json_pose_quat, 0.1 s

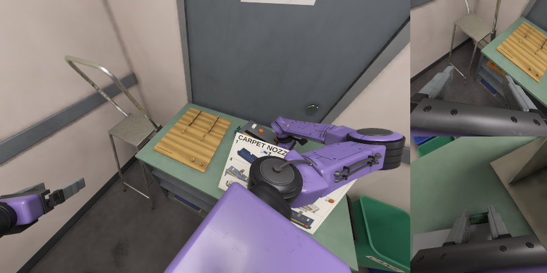R 12 -659 70, -61 4 -79, 6 100 0, 36. L 503 99 328, 57 -48 -67, -65 -76 -1, 94. Base. Head -49 49. Camera 102 -60 707, 43 -49 -75, -75 -66 0
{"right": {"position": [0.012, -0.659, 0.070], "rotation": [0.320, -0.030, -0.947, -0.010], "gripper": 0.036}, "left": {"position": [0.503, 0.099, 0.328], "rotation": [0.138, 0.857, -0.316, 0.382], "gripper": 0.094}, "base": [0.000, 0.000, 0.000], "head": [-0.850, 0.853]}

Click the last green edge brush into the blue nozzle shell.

{"right": {"position": [0.013, -0.659, 0.072], "rotation": [0.317, -0.029, -0.948, -0.012], "gripper": 0.052}, "left": {"position": [0.503, 0.100, 0.327]}}
